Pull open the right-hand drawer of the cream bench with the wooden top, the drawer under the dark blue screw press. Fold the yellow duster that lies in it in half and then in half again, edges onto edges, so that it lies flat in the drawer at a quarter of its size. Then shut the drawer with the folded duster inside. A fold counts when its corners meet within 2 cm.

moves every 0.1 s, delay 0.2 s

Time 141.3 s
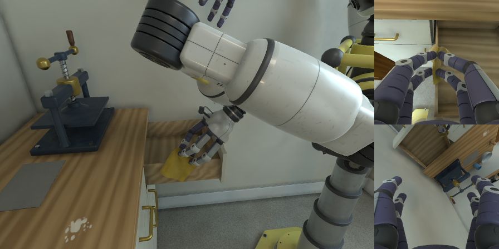C527 R522498508444582491460464416202t529383735i529616735m471616735r471384735e682448542 L499634439430571491487500599001t529514735i529488736m471480734r471509732e490512374

Lm500504499
Lm500504499
hold
Lm500504499
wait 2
Lm500504499
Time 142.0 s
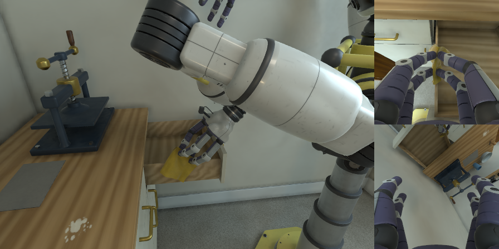C527 R522498508444582491460464416202t529383735i529616735m471616735r471384735e682448542 L500634439430571491487500599001t529514735i529488736m471482734r471509732e490512374

hold
L500500500
Lm500505498
L500499500
hold
L500498500
L500498500
L500498500
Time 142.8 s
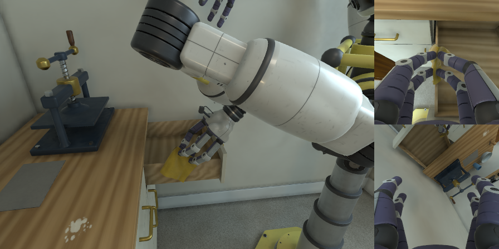C527 R522498508444582491460464416202t529383735i529616735m471616735r471384735e682448542 L500634439430571491487500599001t529514735i529488736m471483734r471509732e490511374

hold
L500499500
hold
hold
hold
